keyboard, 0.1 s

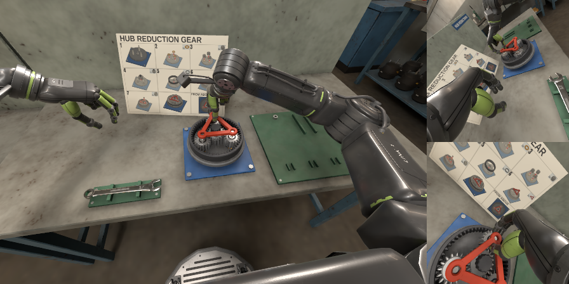R 1 383 438, -3 100 -6, -15 6 99, 22, tips 15 27 124, 24 64 125, 6 65 124, -10 43 56, -22 42 51. L -290 319 338, 16 98 8, -86 18 -48, 26, tips 15 -26 124, 23 -67 126, 6 -67 125, -10 -40 66, -21 -39 59. Base. Head -9 50. Camera 489, 0 77 64, 100 0 0

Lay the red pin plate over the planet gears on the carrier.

R> f4 x15
